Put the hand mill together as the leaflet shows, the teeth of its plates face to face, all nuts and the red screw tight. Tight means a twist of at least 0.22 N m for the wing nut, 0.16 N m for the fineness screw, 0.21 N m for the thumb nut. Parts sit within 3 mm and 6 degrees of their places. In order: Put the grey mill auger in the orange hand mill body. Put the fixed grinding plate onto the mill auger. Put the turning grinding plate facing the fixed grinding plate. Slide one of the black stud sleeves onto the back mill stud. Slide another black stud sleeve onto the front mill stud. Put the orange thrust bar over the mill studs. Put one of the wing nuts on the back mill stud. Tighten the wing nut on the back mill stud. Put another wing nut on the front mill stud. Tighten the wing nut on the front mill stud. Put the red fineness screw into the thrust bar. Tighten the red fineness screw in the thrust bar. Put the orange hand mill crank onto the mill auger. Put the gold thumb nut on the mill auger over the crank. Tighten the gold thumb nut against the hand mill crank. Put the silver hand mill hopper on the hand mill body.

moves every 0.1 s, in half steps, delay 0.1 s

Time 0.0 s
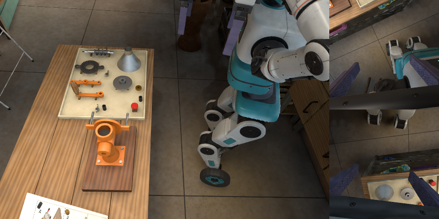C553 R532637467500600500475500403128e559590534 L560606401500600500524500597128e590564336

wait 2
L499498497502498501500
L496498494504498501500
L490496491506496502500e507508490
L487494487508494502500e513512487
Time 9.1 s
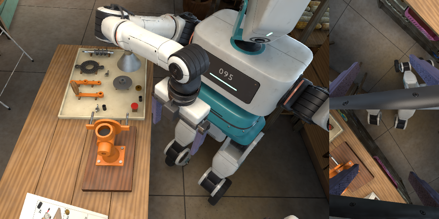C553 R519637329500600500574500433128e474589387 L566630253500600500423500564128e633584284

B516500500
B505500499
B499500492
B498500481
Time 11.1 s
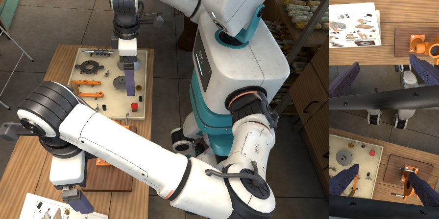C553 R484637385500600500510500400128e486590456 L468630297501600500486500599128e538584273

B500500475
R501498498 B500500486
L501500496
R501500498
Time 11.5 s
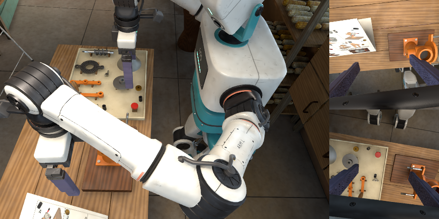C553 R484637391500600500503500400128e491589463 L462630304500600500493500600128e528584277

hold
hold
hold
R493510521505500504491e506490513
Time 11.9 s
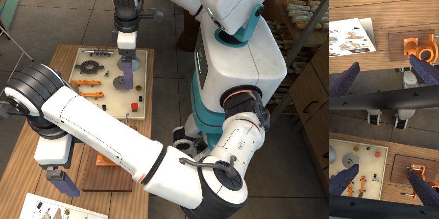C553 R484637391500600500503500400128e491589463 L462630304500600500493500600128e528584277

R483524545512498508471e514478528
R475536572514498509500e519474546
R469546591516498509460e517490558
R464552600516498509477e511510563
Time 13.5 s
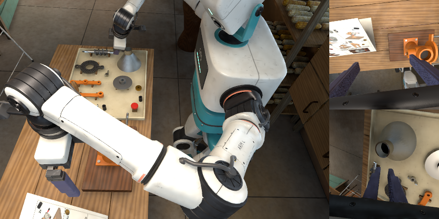C553 R455681471474587542504544410019e506604507 L462630304500600500493500600128e528584277

R475550557511498506500
R486530529
R495508509501500503500
hold
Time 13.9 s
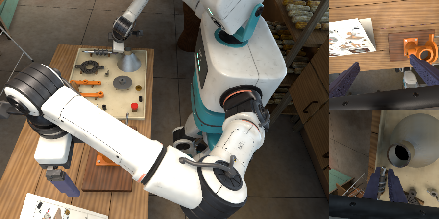C553 R451690482471584547504550413019e508609510 L462630304500600500493500600128e528584277

hold
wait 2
R499500497
hold
hold
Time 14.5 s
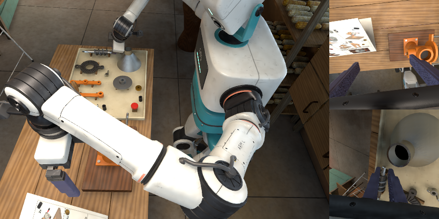C553 R450690481471583547503550413019e508609510 L462630304500600500493500600128e528584277

hold
R493516510
R488532519
R487538521
R488532517
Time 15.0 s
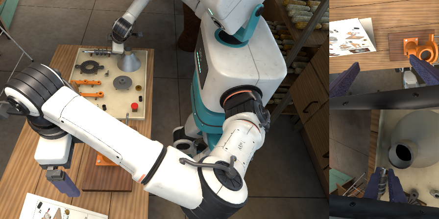C553 R449693483471584547503550413019e508611510 L462630304500600500493500600128e528584277

R492522512
R495514509
R498508506
R499502502
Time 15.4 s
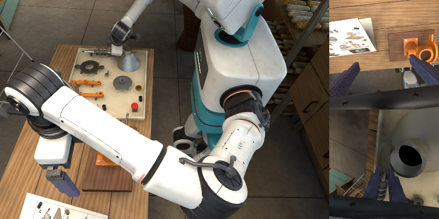C553 R447699486471583547503550413019e508613510 L462630304500600500493500600128e528584277

hold
R500500500500500500481
R500500500
hold
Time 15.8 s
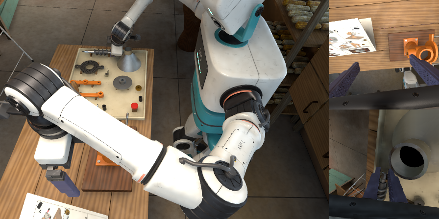C553 R447699487471583547503550413019e508613510 L462630304500600500493500600128e528584277

hold
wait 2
R500490500
R500480500
R498468499
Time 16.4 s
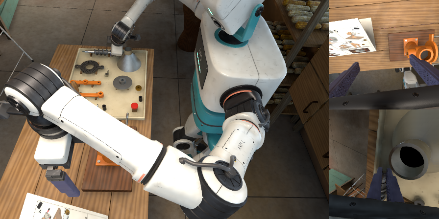C553 R447698487471584547504550413011e508613511 L462630304500600500493500600128e528584277

R499462497
R501454490499492502500
R504446480499480502500e519474512
R510442457498468499500e521470513
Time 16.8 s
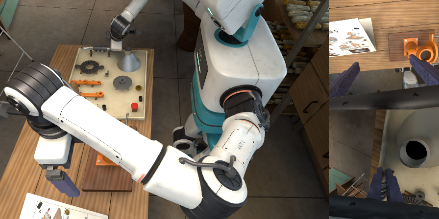C553 R447691486470584545506549413011e510610512 L462630304500600500493500600128e528584277

R514444431496458499500e517472507
R517450407497450501500
R520460391499446502500
R523468383499446504500
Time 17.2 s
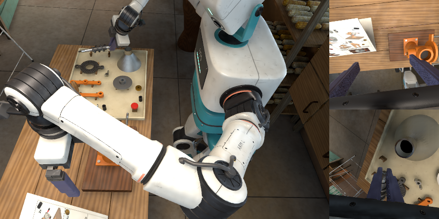C553 R450679471458585533533547418011e514604514 L462630304500600500493500600128e528584277

R523472383500446506500
R523476383501446509500
R523478383503448509500e470480463
R522480381503450511500e466478455
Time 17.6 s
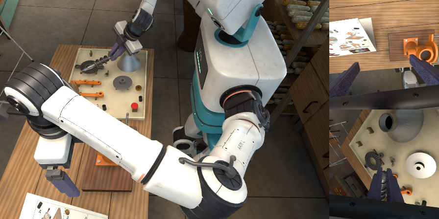C553 R455673446445583513561550439011e509601508 L462630304500600500493500600128e528584277

R524480382503450516500e464482448
R524482382505450518500e463484444
R522484385505452518500
R519486397507456519500
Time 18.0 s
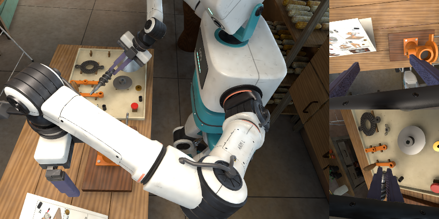C553 R460669420435576493574560468011e501596496 L462630304500600500493500600128e528584277

R516488413507462517500
R514490431504470514500
R509492446502476513500
R505494459503482511500
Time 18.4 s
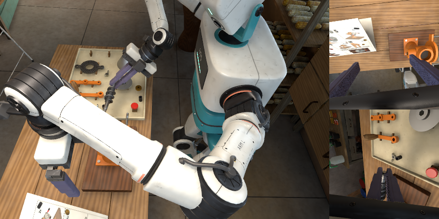C553 R464666400431569478571570493011e495594484 L462630304500600500493500600128e528584277

R504496470501486509500
R504498482
hold
R500498500
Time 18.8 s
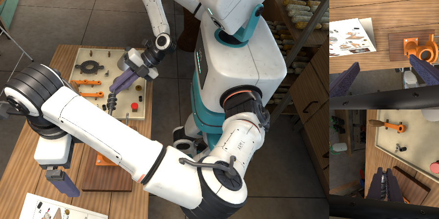C553 R465666393429565472567574501011e493594479 L462630304500600500493500600128e528584277

hold
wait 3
R499498502
hold
R500498500497498501500
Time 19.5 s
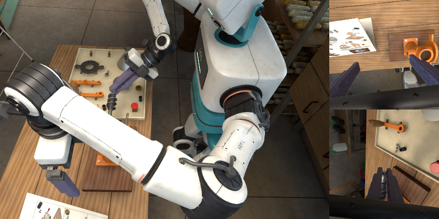C553 R464666393429565472567574501011e493594479 L462630304500600500493500600128e528584277

hold
R502500501
R501500490
R503498472
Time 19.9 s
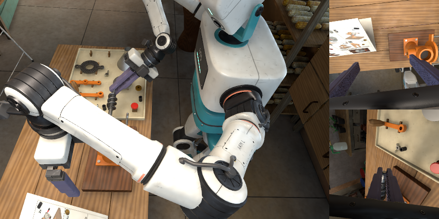C553 R464666393429564471567574501011e493595480 L462630304500600500493500600128e528584277

R503498453
R501498444
R501498446
R503498459
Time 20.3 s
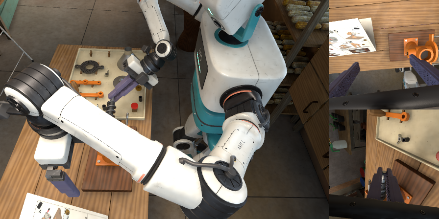C553 R465666383429564471567574501011e490595470 L462630304500600500493500600128e528584277

R502498475
R501498490
hold
R500498500
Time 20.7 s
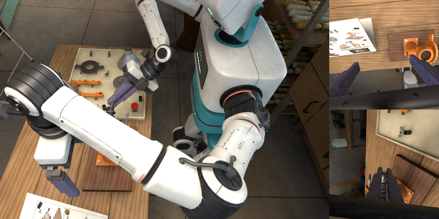C553 R465666378429564471567574501011e489595463 L462630304500600500493500600128e528584277

hold
R499498496
R502498488
R501498484
R501498484
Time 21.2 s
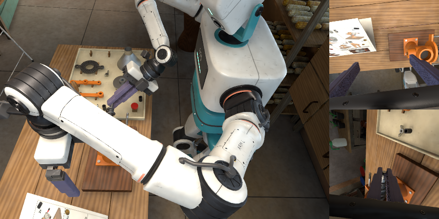C553 R465666376429564471567574501011e489595462 L462630304500600500493500600128e528584277

R500498485
R500500485
R502500482
R502498475
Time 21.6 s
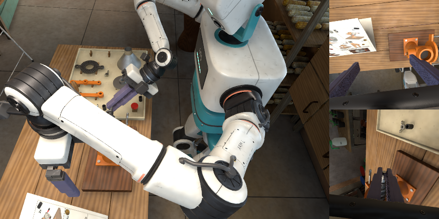C553 R465666373429564471567574501011e489595459 L462630304500600500493500600128e528584277

R502498469
R500498466
R502498467
R502498469
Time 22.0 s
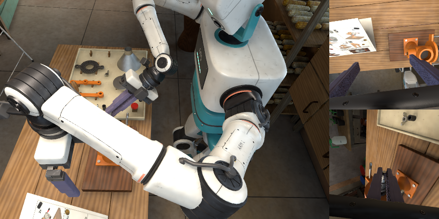C553 R465666366429564471567574501011e488596453 L462630304500600500493500600128e528584277

R502498469
R502500469
R500500473
R500498481
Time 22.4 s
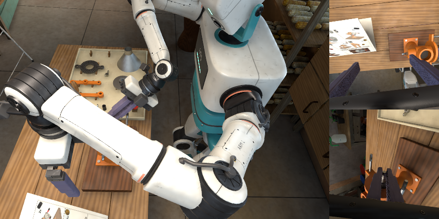C553 R465666360429564471567574501011e489596446 L462630304500600500493500600128e528584277

R501498490
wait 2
R501500498500500500515
R501500498500500500514
hold
